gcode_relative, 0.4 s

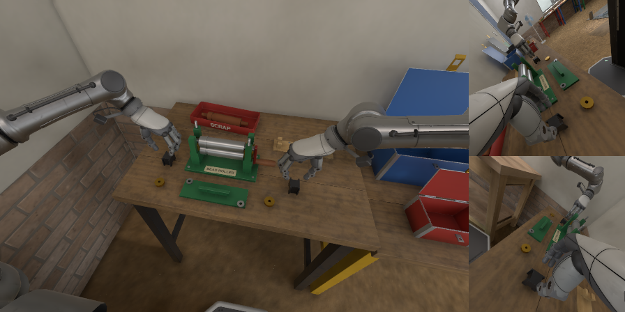R 535 -110 75, 0 0 -100, 1 100 0, 41, tips 14 22 134, 25 79 136, 6 80 136, -11 43 72. L 572 326 75, 0 0 -100, 3 100 0, 42, tips 14 -22 134, 25 -80 136, 6 -80 136, -11 -80 132. Base. Head 9 47. Camera 134 14 572, 66 11 -74, 16 -99 0

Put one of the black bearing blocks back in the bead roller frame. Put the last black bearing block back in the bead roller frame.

T1 G91 G1 X-0.6 Y-1.9 Z-7.7 A0.0 B0.0 C0.0 S41.5
T2 G91 G1 X0.0 Y0.4 Z-8.1 A0.0 B0.0 C0.0 S41.7
